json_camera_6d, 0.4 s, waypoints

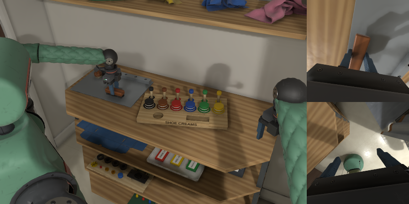R 390 141 923, 5 79 61, 54 49 -68, 110. L -216 -65 1607, 5 79 61, 45 -56 69, 35. Camera 1773, -5 -79 -61
{"right": {"position": [0.390, 0.141, 0.923], "rotation": [0.837, -0.365, 0.408, 0.545, 0.485, -0.684], "gripper": 0.110}, "left": {"position": [-0.216, -0.065, 1.607], "rotation": [-0.890, -0.237, 0.389, 0.452, -0.562, 0.692], "gripper": 0.035}}

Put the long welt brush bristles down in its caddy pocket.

{"right": {"position": [0.391, 0.142, 0.923], "rotation": [0.837, -0.365, 0.408, 0.545, 0.486, -0.683], "gripper": 0.110}, "left": {"position": [-0.143, -0.059, 1.532], "rotation": [-0.594, -0.465, 0.657, 0.803, -0.394, 0.447], "gripper": 0.029}}
